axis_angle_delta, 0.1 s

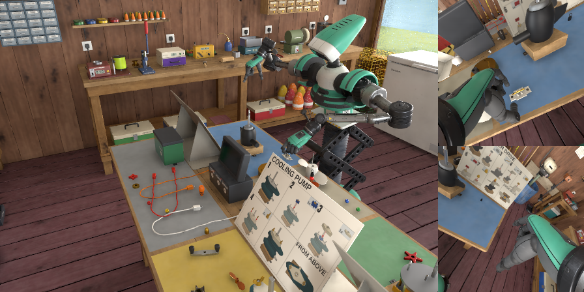R 421 -263 1081, 0 0 -100, 100 0 0, 72, tips 15 -12 123, 15 106 124, 6 44 74, -10 40 66, -22 39 59. L 478 244 854, 0 -24 -97, -100 -1 1, 28, tips 16 -17 108, 16 -76 108, 6 -44 74, -10 -40 66, -21 -39 59. Base. Camera 1376 1448 1657, -35 -82 -46, -92 40 -1

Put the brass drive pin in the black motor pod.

right position: 0.1 0.0 0.0; gripper: 7.2; thumb: 0.0 0.0 0.0; index: 0.0 0.0 0.0; middle: 0.0 0.0 0.0; ring: 0.0 0.0 0.0; little: 0.0 0.0 0.0
left position: 0.7 0.0 -1.4; gripper: 1.4; thumb: 0.2 -1.1 -0.1; index: 0.1 0.8 -0.1; middle: 0.0 0.0 0.0; ring: 0.0 -0.1 -0.1; little: 0.1 0.0 0.0
base: 0.0 0.0 0.0
